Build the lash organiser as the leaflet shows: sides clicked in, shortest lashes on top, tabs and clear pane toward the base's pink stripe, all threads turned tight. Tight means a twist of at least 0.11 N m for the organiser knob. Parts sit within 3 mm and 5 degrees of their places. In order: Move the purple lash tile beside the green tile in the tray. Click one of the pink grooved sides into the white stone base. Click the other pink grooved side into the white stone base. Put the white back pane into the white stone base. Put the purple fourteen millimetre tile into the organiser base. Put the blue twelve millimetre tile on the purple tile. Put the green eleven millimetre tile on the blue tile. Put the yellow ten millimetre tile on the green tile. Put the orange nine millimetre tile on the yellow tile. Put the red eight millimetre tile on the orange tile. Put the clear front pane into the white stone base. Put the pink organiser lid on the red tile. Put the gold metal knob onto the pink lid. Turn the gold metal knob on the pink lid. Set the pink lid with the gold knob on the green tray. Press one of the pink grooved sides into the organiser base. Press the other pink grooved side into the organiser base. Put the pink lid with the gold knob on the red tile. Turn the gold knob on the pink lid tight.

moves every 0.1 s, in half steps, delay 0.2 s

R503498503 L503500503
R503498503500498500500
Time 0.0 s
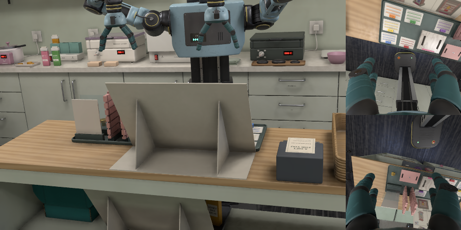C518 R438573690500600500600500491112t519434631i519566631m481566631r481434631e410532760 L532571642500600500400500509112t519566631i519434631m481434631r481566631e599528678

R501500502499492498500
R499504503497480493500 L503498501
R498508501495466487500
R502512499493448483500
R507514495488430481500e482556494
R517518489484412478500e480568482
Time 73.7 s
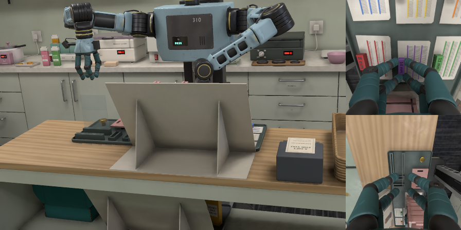C518 R416590645500600500530500595016t519484631i519516631m481516631r481483631e395544718 L517643626500600500469500405006t519507630i519485631m481494630r481504630e584552639

L534462572498504501500
R502498503 L544468596497504500500e550474518
L547470611497504500500e544472520
L533474622497506500500
L508480625497506500500
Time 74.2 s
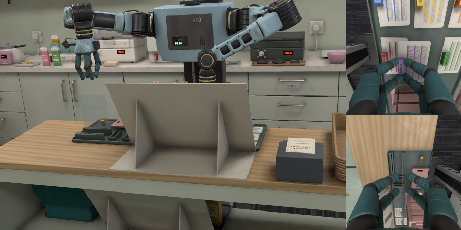C518 R416590645500600500530500595016t519484631i519516631m481516631r481483631e395544718 L523635639499600498467498405006t519507630i519485631m481494630r481504630e593546642

L465492613497508500500
L430504594497506500500
L401514575498506501500e360510472
L388520560498506501500
L391520551497506502500
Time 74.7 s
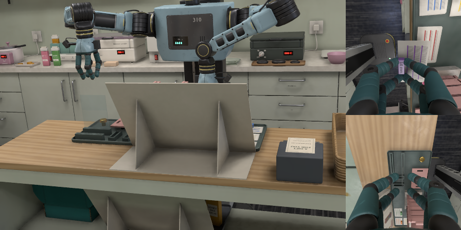C518 R416590645500600500530500595016t519484631i519516631m481516631r481483631e395544718 L516633663499600494463494407006t519507630i519485631m481494630r481504630e580545639

L403518540
L425512519
L447506498500502503500
L470502489
hold
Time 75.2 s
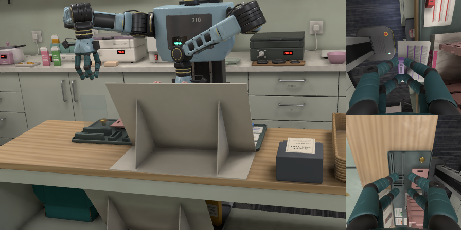C518 R416590645500600500530500595016t519484631i519516631m481516631r481483631e395544718 L497636670499600493460493408006t519507630i519485631m481494630r481504630e557549639

hold
hold
hold
hold
hold
L497496492500500503500
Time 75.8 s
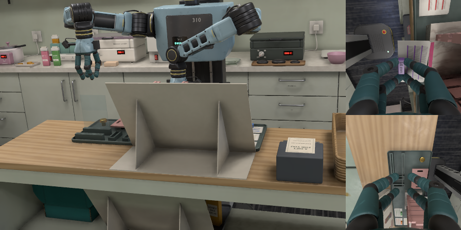C518 R416590645500600500530500595016t519484631i519516631m481516631r481483631e395544718 L495637669498600493460492409006t519507630i519485631m481494630r481504630e557549639

L493494483499500506500
L491494477
L495496476
L503498483
L507498490500498500500
L506498491501496502500
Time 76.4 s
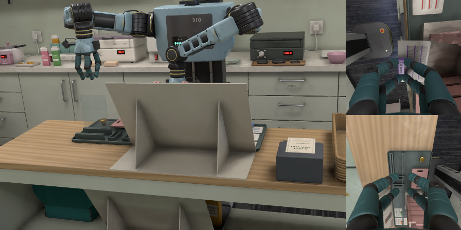C518 R416590645500600500530500595016t519484631i519516631m481516631r481483631e395544718 L493636664496600492460491409006t519507630i519485631m481494630r481504630e559549639

L500498490501492502500
L493500490500488503500
L490502493498486501500
L491502494498488501500
L494502495
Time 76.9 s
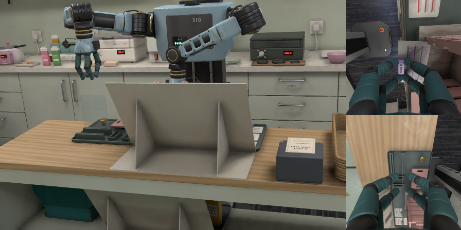C518 R416590645500600500530500595016t519484631i519516631m481516631r481483631e395544718 L493636662495600492466491406006t518507630i519485631m481494630r481504630e559550638

L497500495
L499498491503500500500
L498492487509500499500
L496488483515500497500
L498490487515500497500
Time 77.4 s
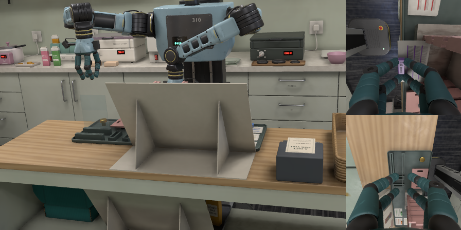C518 R416590645500600500530500595016t519484631i519516631m481516631r481483631e395544718 L491636661496600493469492405006t519507630i519485631m481494630r481504630e559550638

hold
hold
hold
hold
hold
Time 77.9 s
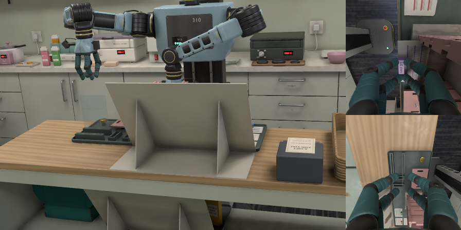C518 R416590645500600500530500595016t519484631i519516631m481516631r481483631e395544718 L491635659497600500469500405006t519507630i519485631m481494630r481504630e560551638

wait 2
L501496494502500499500
L498496487504502499500
L496496481
L494498477503500500500e500500500
Le496500501
L500498493
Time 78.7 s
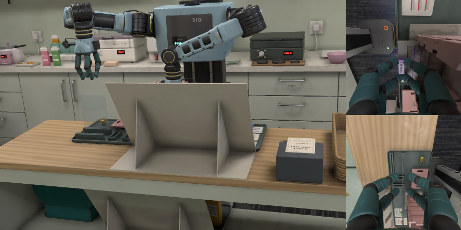C518 R416590645500600500530500595016t519484631i519516631m481516631r481483631e395544718 L490634656498600502468502405006t519507630i519485631m481494630r481504630e561552638

hold
hold
hold
L503500500500500500500t500488494i500521490m500518489r500481489
Lt501500500i500499500m500501500r500501500
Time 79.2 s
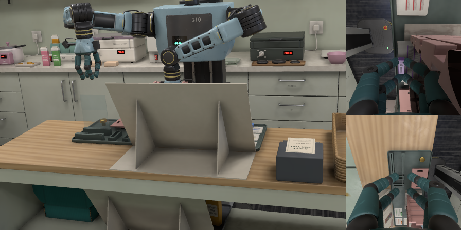C518 R416590645500600500530500595016t519484631i519516631m481516631r481483631e395544718 L489634655498600503468502405006t519507630i519485631m481494630r481504630e560552638

Lt500502500i500498500m500498500r500502500
Lt500504500i500496500m500496500r500504500
Lt500511500i500491500m500489500r500513500
Lt500515500i500487500m500487500r500515500
Lt500511501i500492500
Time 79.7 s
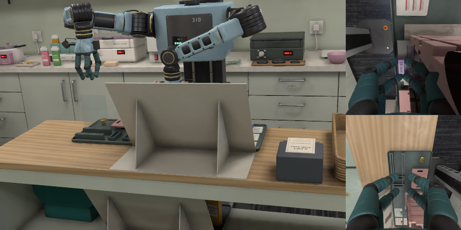C518 R416590645500600500530500595016t519484631i519516631m481516631r481483631e395544718 L489634655498600503468502405016t519512630i519480631m481489631r481509631e560552638

Lt500505500i500499500m500493500r500508500
Li500505500
hold
L502492503499500498500i500504500
L504480509495500496500
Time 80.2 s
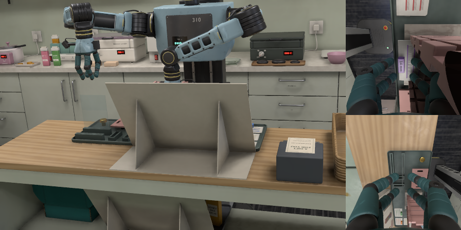C518 R416590645500600500530500595016t519484631i519516631m481516631r481483631e395544718 L489634655498600503468502405030t519523631i519476631m481478631r481522631e560552638

L510474520492500496500
L518480539
L526490550
L529500555
L527510545
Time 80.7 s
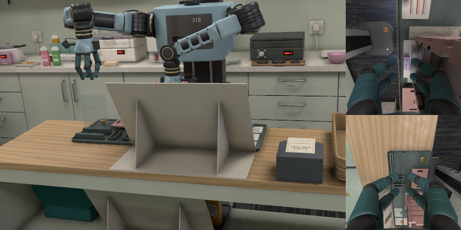C518 R416590645500600500530500595016t519484631i519516631m481516631r481483631e395544718 L492631661500600499468499405029t519523631i519477631m481478631r481522631e560548639

L519524530
L509528509
L497520485
L491508467
L487502458
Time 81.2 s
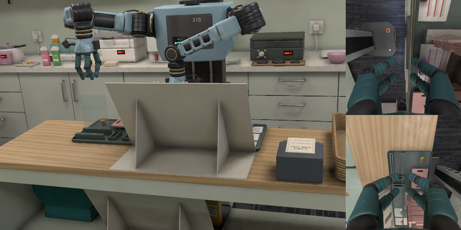C518 R416590645500600500530500595016t519484631i519516631m481516631r481483631e395544718 L494635664500600499468499405029t519523631i519477631m481478631r481522631e560550638

L489498457
L489498461e500500500
L493498473e500498500
Le500498500
hold
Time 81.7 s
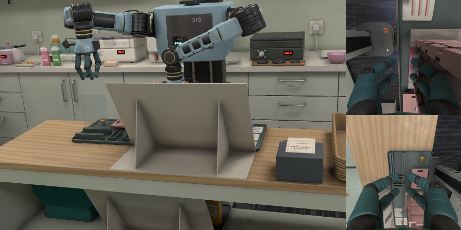C518 R416590645500600500530500595016t519484631i519516631m481516631r481483631e395544718 L492635656500600500468500405029t519522631i519477631m481478631r481522631e560551638

hold
L503500500
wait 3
L512496521t500497499i500507498m500506498r500494498
L527492537t500487495i500522491m500521492r500479492
L556488544500498500500t500478490i500534482m500533483r500466483
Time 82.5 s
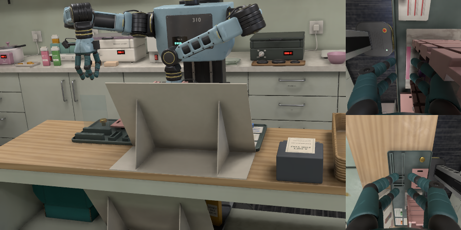C518 R416590645500600500530500595016t519484631i519516631m481516631r481483631e395544718 L492635655500600499468500405029t519522631i519478631m481478631r481522631e560550638

L584484536t500500502i500497502m500497502r500502502
L612482519m500487506
L629484501502498499500e625476509
L634488481502496499500e638482522
L629492467e642490534
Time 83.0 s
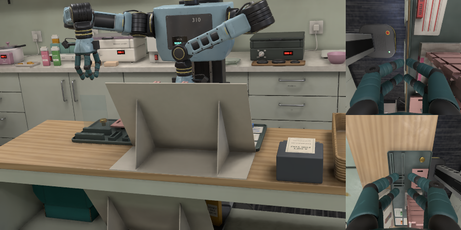C518 R416590645500600500530500595016t519484631i519516631m481516631r481483631e395544718 L507632662500600499469499405014t519517630i519487629m481486629r481514629e576546638

L590496471
L547498484
Lr500501500
hold
hold
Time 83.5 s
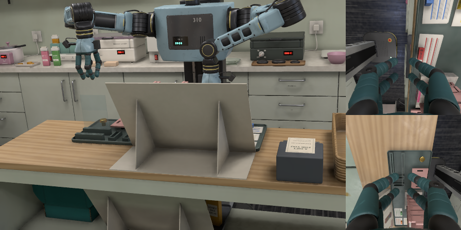C518 R416590645500600500530500595016t519484631i519516631m481516631r481483631e395544718 L527631657499600500471500404021t519518631i519481631m481481631r481518631e595545643

hold
L519500492
L535502477
L557504462500498500500
L570504450
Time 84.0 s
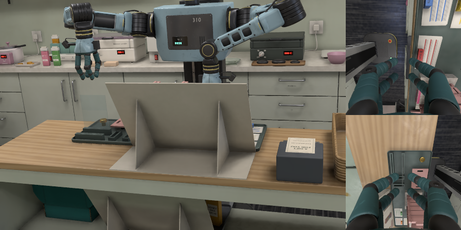C518 R416590645500600500530500595016t519484631i519516631m481516631r481483631e395544718 L528631656500600500471500404021t519518631i519481631m481481631r481519631e598546644

L583504441500496500500e592532553
L590504436e593542561
L589506439e584544563
L581506445499498498500
L565504456
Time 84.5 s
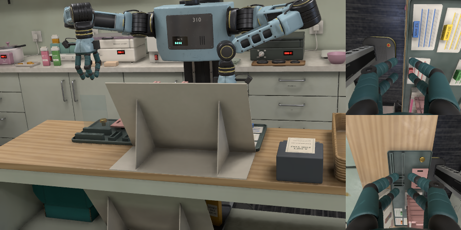C518 R416590645500600500530500595016t519484631i519516631m481516631r481483631e395544718 L543632644499600500472500404021t519519631i519481631m481481631r481519631e617552656

L547502466499498498500
L528500480
hold
L504500499
hold
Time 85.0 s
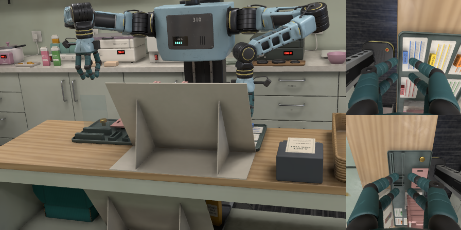C518 R416590645500600500530500595016t519484631i519516631m481516631r481483631e395544718 L555633635500600500473500404021t519519631i519481631m481481631r481519631e623555662

hold
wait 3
L499498498
L497500492498502501500
L497514492
L499528496
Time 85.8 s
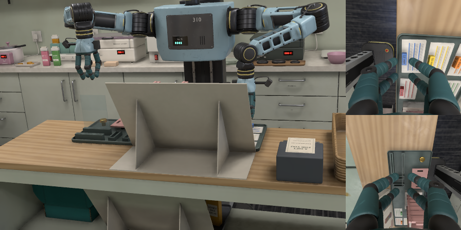C518 R416590645500600500530500595016t519484631i519516631m481516631r481483631e395544718 L555633635500600500473500404021t519519631i519481631m481481631r481519631e623555662

L500534500500500500500
L502532503
L500524503
L501516502e497514495
L499508498
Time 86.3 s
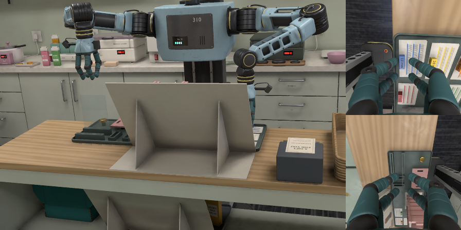C518 R416590645500600500530500595016t519484631i519516631m481516631r481483631e395544718 L555640634500600500473500404021t519519631i519481631m481481631r481519631e621557660

L499504491
L496500488
L496500488
L497502492
L499506496
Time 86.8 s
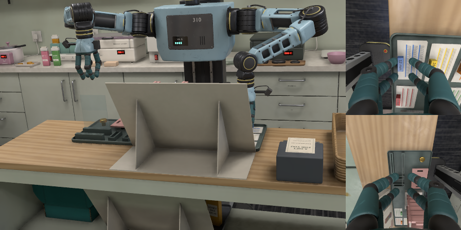C518 R416590645500600500530500595016t519484631i519516631m481516631r481483631e395544718 L554641632500600500473500404021t519519631i519481631m481481631r481519631e621558659

L501510502
L502512506
L502510506
hold
hold
